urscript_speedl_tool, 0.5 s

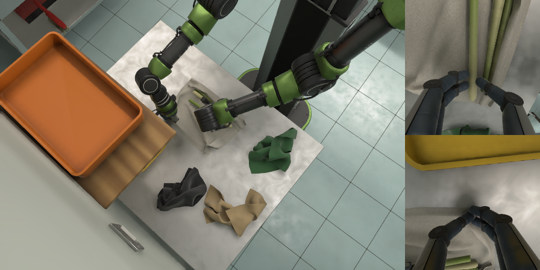R -138 1299 462, -2 100 2, -75 -3 66, 0, tips 0 -6 145, 12 3 146, -12 4 147. L 67 1289 443, 5 100 6, 63 -7 77, 10, tips 0 14 145, 12 -14 146, -12 -13 147. Base. Camera 2141, 0 96 28, 100 0 0

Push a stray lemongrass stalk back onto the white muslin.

speedl(in_tool([0.000, 0.000, 0.000, 0.00, 0.00, 0.00]), a=5) # right
rq_move(255) # right
set_thumb([0.000, 0.000, 0.000]) # right
set_index([0.000, 0.000, 0.000]) # right
set_middle([0.000, 0.000, 0.000]) # right
speedl(in_tool([0.007, 0.035, -0.012, 0.00, -0.01, 0.17]), a=5) # left
rq_move(255) # left
set_thumb([0.000, 0.000, 0.000]) # left
set_index([0.000, 0.000, 0.000]) # left
set_middle([0.000, 0.000, 0.000]) # left
set_base([0.000, 0.000, 0.000])
